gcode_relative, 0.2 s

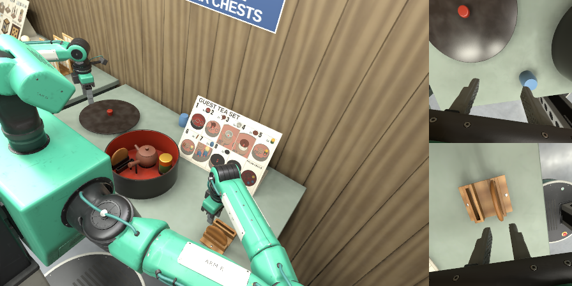R 373 -351 143, 0 1 -100, -100 7 0, 28. L 445 390 230, 0 -1 -100, -34 -94 0, 66. Base. Camera -119 -559 929, 67 35 -66, 57 -81 15

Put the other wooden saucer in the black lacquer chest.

T1 G91 G1 X-1.6 Y-21.1 Z-8.0 A0.0 B-0.2 C3.3 S27.7
T2 G91 G1 X-0.1 Y-0.4 Z0.2
